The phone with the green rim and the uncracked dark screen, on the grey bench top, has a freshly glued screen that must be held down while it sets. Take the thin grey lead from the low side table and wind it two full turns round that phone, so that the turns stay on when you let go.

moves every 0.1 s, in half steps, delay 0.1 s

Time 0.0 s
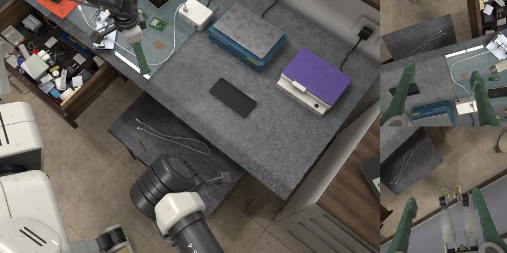C570 R495726285500600500542500409124e525635221 L457734397500600500459500591124e391626386

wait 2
L497500502
L494502505
L488502507502498499500
L481504512
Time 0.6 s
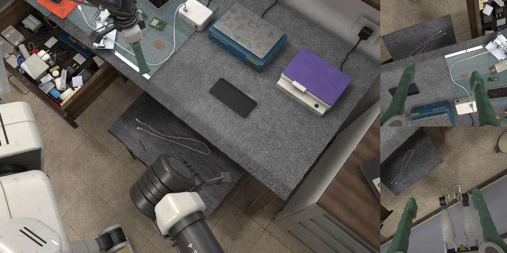C570 R495726285500600500542500409124e525635221 L457735398500600500459500591124e390626386

L476506515503498500500
L472508516503496500500e477504500
L469510516503496500500e470504500
L465512517504496499500e467510503
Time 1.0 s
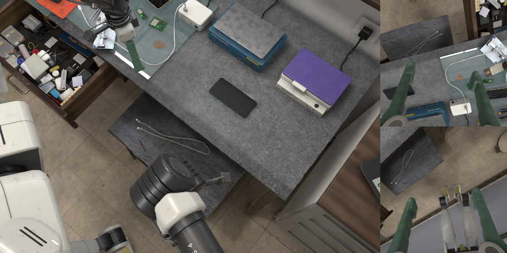C570 R495726285500600500542500409124e525635221 L451736401501600502456499590124e385628387

L461514517e462514503
L456518515503496500500e461516502
L458522514e460520503
L458524511502498499500e460522503
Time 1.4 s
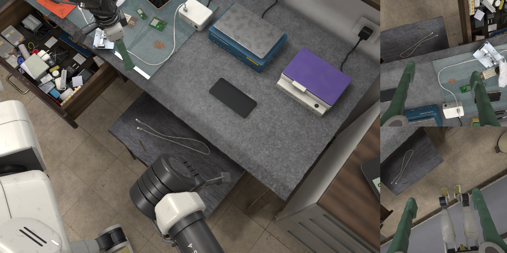C570 R495726285500600500542500409124e525635221 L443739405501600504454497589124e377631388

L456528508502498499500e458526504
L457532503e458530504
L458538497e461536505
L461540492500502500500e461540505
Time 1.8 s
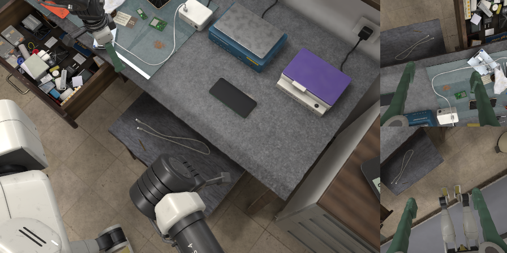C570 R495726285500600500542500409124e525635221 L434746406502600505453497588124e368637388

L464542489e464542505
L469546483500504500500e469544506
L476548478498506501500e472552509
L482548473497508500500e476552508
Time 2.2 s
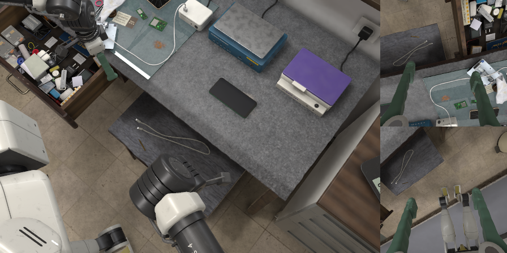C570 R495726285500600500542500409124e525635221 L426755403503600504455497589124e360646389

L487550470497510500500e480552507
L491550464499512498500e485554506
L498548461499512498500e489558508
L504544459499514498500e499556508
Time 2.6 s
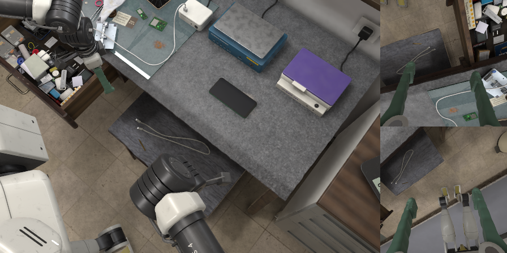C570 R495726285500600500542500409124e525635221 L424766396504600502462499593124e356657391

L509542456497516500500e500554510
L513540455499518498500e507550510
L519536455499520498500e508550511
L519534455499520498500e513548510
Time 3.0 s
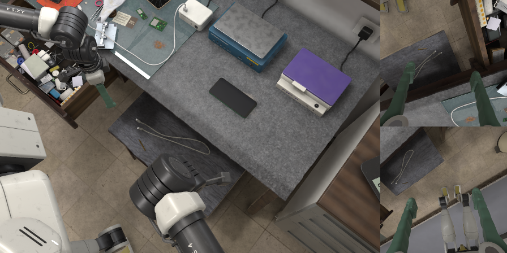C570 R495726285500600500542500409124e525635221 L426775387505600501474501597124e356668393

L521528459500520497500e519542508
L524524459500520497500
L524522459502520496500
L524518462502520496500e523534507
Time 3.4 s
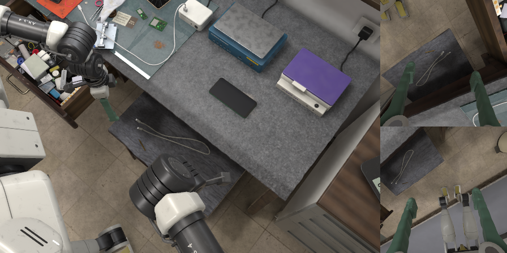C570 R495726285500600500542500409124e525635221 L431781378508600500489501599124e360678395

L523514465503522498500e527528509
L525512471503520498500e527522509
L523512470503520498500e533520507
L521508471503518498500
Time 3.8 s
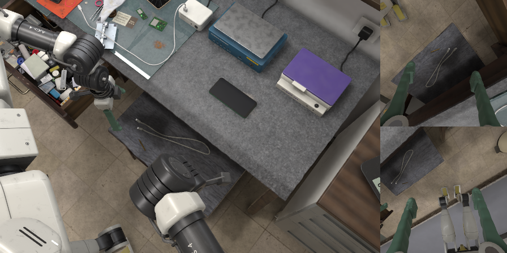C570 R495726285500600500542500409124e525635221 L436784370510600501504499600124e365684396

L519504478503516498500
L515504481503514498500
L514504482503514498500e521506504
L512502486503512498500
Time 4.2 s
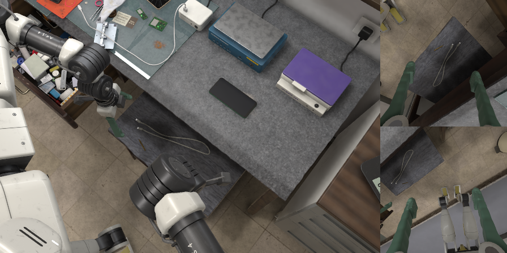C570 R495726285500600500542500409124e525635221 L440785366512599502516496599124e370688398

L511500492503510498500
L507502492502506499500
L505500494502504499500
hold
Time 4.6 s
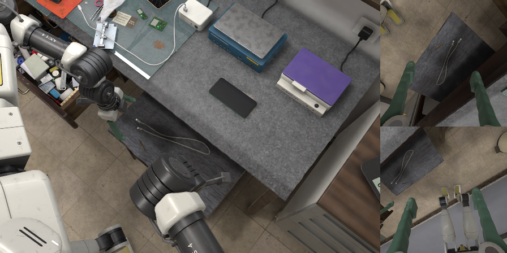C570 R495726285500600500542500409124e525635221 L442785364513599503522494597124e373689398

L502500499500502500500
hold
hold
L501512502501502502495
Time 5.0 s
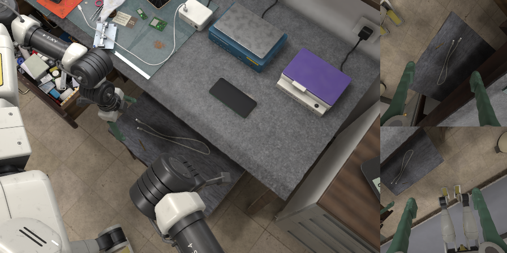C570 R495726285500600500542500409124e525635221 L442785363513599504523493597124e374690398

L505526506501504502479
L510550513501506504500
L513572518501508504462
L517588519502510506500e533534500
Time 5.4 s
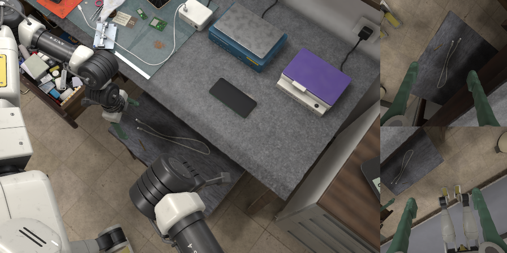C570 R495726285500600500542500409124e525635221 L444793365511599504527493596104e376692398

L518596524502512506468e533540497
L521598524502514506500e535548493
L518600524502514506474e536550491
L518592524504512505500
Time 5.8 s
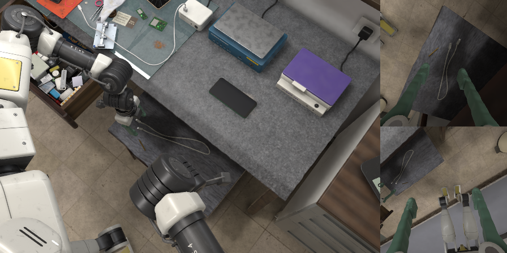C570 R495726285500600500542500409124e525635221 L448814370506600504536494593062e384702397

L515580519502510503487
L512558513501508502500
L506536508501506502500
L502516503
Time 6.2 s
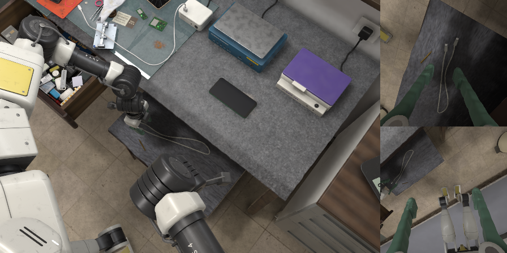C570 R495726285500600500542500409124e525635221 L451829374504600504543495590044e390711395

hold
hold
hold
L500510500500500500494
L500522500498500501478
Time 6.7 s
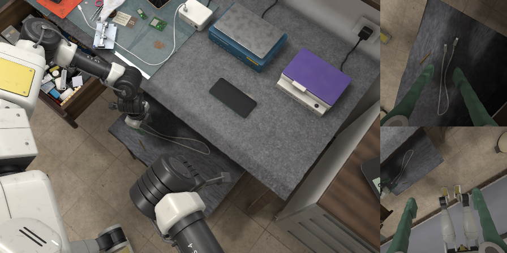C570 R495726285500600500542500409124e525635221 L451830374503600505543494590044e391712394

L500542500497500502500
L501558502495500504477
L500560500
L500550500498500501500
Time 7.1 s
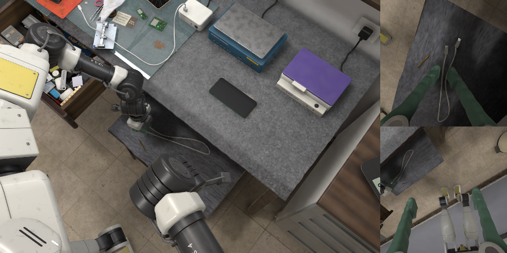C570 R495726285500600500542500409124e525635221 L451839374501600502543497590014e394716393

L500542500498500501500e516518491
L500536500
L501530502
L500524500
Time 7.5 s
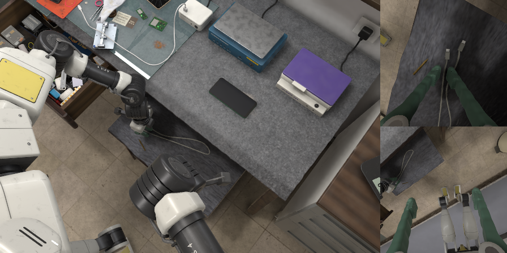C570 R495726285500600500542500409124e525635221 L451848374500600501543499590014e397721390

L500512500
hold
hold
hold
L500504500
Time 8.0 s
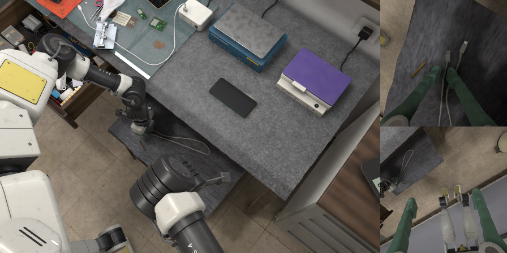C570 R495726285500600500542500409124e525635221 L451852374500600501543499590014e398723389

L500508500
hold
L500504500
hold
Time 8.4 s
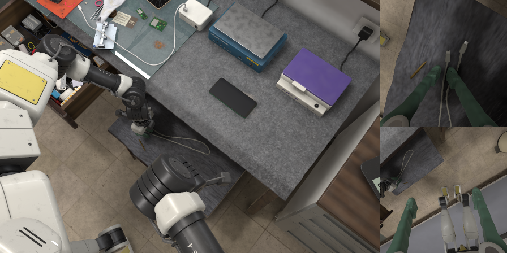C570 R495726285500600500542500409124e525635221 L451852374500600501543499590014e398723389

hold
L500508500
L500512500500500500486
hold
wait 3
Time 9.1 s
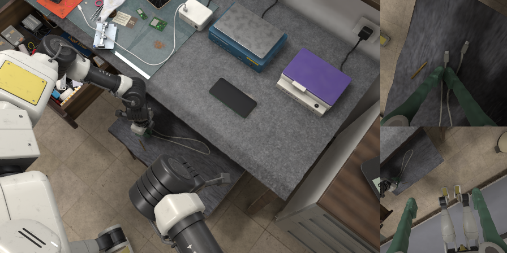C570 R495726285500600500542500409124e525635221 L451853374500600500543500590002e398724389

hold
R501500502500502500500 L503498500502508499500
R502498503503504500500e497486492 L503480498502516496500
R505494504504506499500e498478484 L504448495502522496500
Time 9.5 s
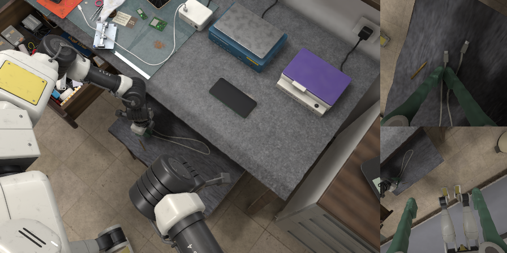C570 R495726285500600500541500409124e525635221 L451852374501600501545499589001e398724389

R504490502507508500495e501482482 L502418493504524495500
R506488501512510499500e502478473 L504402492504528495500
R510488503513514498492e503472468 L506398491502532496500
R511484504514518499500e507480467 L506400488501536494500
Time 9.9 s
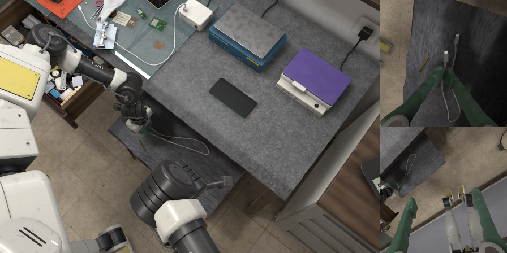C570 R496725285501600506536505407122e525631217 L452837372505600503560495580001e393715393

R512482506517520499496 L506406488502540493500
R512480506519522498500 L508414487505546494500
R512478506520524497496 L511420484505550494500
R515478506522524499500 L512426483504554492500
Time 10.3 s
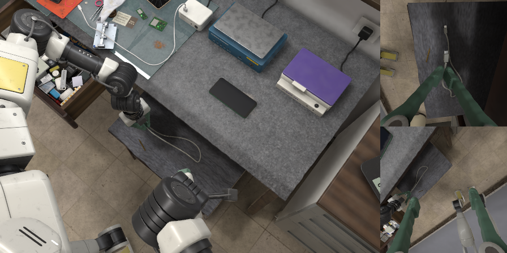C570 R498721287504598517522516404112e527628210 L453817370511599503581489558001e387704397

R515478506522522499496 L514426482506556491500
R515478506520522500500 L518424481507560490500
R515478506521522501497 L521424479509562488500
R515478506521522501500 L523424480509560488500
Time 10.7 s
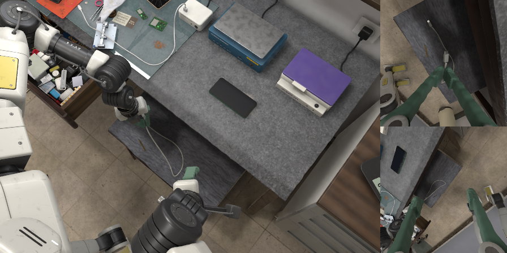C570 R501716288509595531506531405104e531628202 L456801366519598502596481520001e383697398

R515478506521522501496 L527424479510560487500
R513478508522522503500 L528424481513560488500e492468506
R512478506524522505496 L531424479513560488500
R514478505524520505500 L536424478515560486500
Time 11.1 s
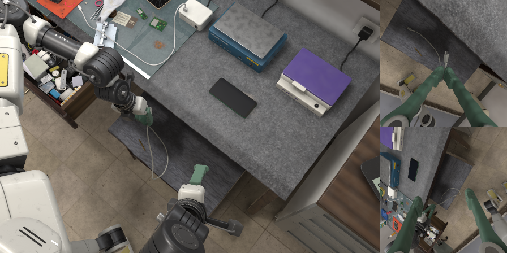C570 R504711289514589544490546412097e533629196 L462784361528596499593472474001e380691399

R516478505522520506496 L537426477515558486500
R515478506522520506500 L540428477516558485500
R513476508524520505496 L545430476519558483500
R512476506525518506500e507502472 L545432476521558481500
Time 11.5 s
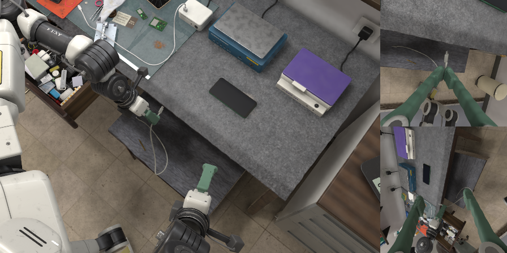C570 R507706290518581556475559423089e536630190 L470768357537593496569469434001e381687400

R514476505524518509497 L548430474521556481500
R516476505524518509500 L551428471523554480500
R515478506524516509496 L551428471524554479500
R515478506524516509500 L551426471524554479500
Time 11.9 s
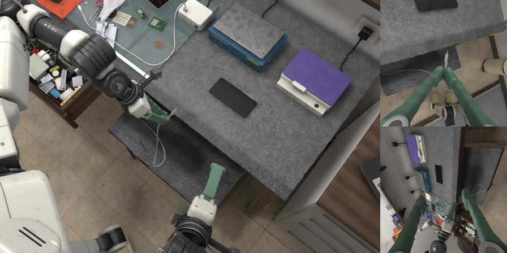C570 R510701292522571567461570440082e538632184 L480753351548588493531476408001e386684400

R514478505524516509496 L551424468526552478500e530482503
R514476505526514511500 L553424467529550475500e534480502
R514476505527514512496 L552424466529550475500
R514478505525514513500 L553424464532548476500
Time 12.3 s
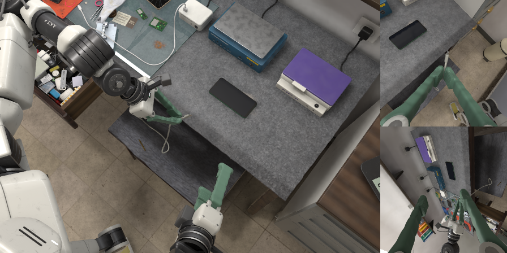C570 R513696293526559576450576458074e540635179 L491737344558581490491494401001e393681401

R512476506524512512496 L552426466533546475500
R513476508527512512500 L551426464532544473500
R514476505527510512497 L551424464534544472500
R514476505525510513500e512530476 L551424464537542472500
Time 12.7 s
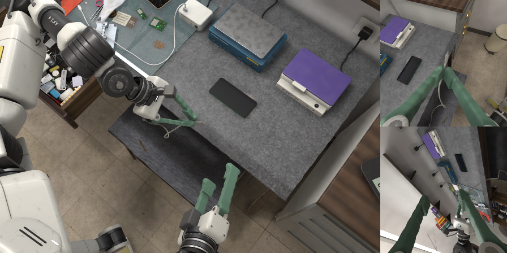C570 R516691294529546584439577478066e543641175 L502720337568572486459522411001e402678401

R514476505525510513496e512534476 L552424466538540471500e539480495
R512478506528508514500e515546476 L550424467538538471500
R514476505528508514496e515554474 L547426469538536471500
R514476505526506515500 L547428469539536468500
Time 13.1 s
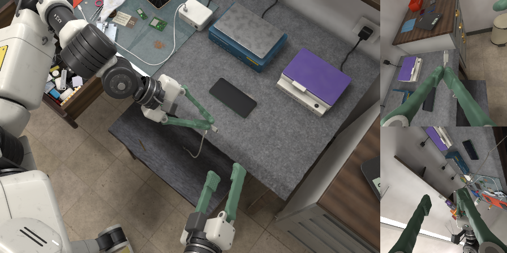C570 R519686295531533589431572497059e545649170 L512704329577561483443554437001e411674399

R514476505526506515496 L547430469539534468500
R511476504528504514500 L543432475537530469500
R511476504528504514496 L540430477534528472500
R512476503529502515500 L536432478532524476500
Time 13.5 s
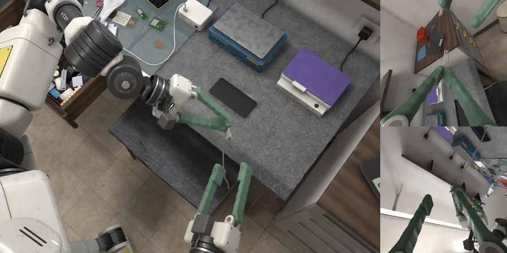C570 R522681296532518593424563514051e548662165 L522689323585549478447579471001e418673398

R512474506529502515497 L531434479530522477500
R512476503526502515500 L529436483526518478500
R511476504525502513496 L525446486523516480500e509488496
R509478506524502512500 L522468489519514483500e504500499
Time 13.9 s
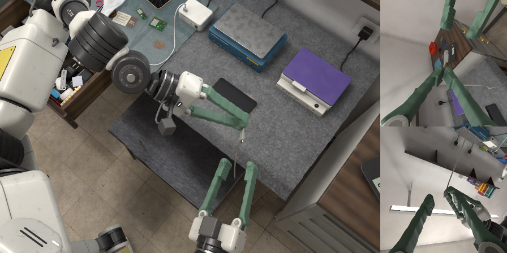C570 R525676297533504594417550527043e549683161 L530675319588539473459591497001e423671396

R510480507520502510500 L518486491518512484500
R509484508515502506500 L517498492515510486500
R507488510511500504496 L512500493510508490500
R503494510507500502500 L508500494507506492500
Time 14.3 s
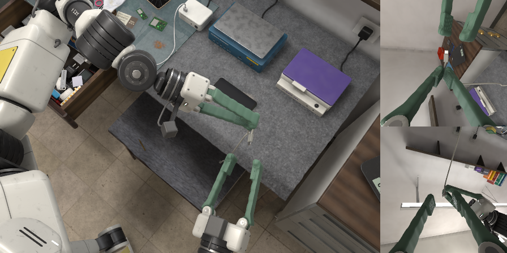C570 R527672298535494594415539534039e547698162 L534670316590533470470594514001e425672396

R502496509 L505500496505504494500
hold
hold
hold
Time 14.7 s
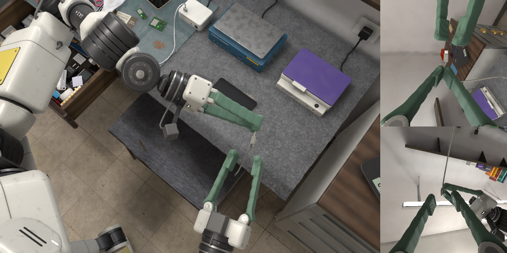C570 R528672300535492593414537536035e546702164 L535671316590530469474595518001e425674396

hold
hold
hold
hold
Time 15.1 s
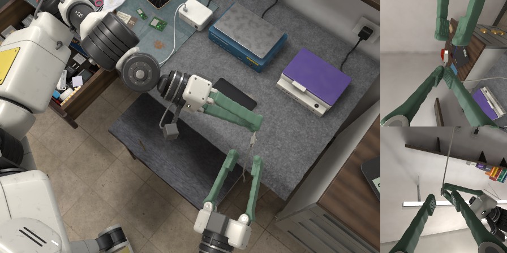C570 R528671300535491593414537536035e546702164 L535670316590530469474595518001e424674396

hold
hold
hold
hold
